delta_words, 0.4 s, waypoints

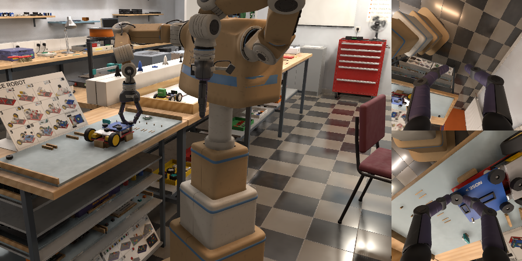R -289 502 1618, -1 100 0, -88 0 -47, 18, tips 0 -18 146, 0 17 147. L 25 287 1044, 0 100 0, -9 0 -100, 31, tips 0 24 146, 0 -23 147. Base. Camera 588, 0 32 95, 100 -2 0

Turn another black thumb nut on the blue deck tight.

R right 0 tipaway 0 open 11t500494500i500506500 L right 0 open 1t500500500i500500500 B500500500
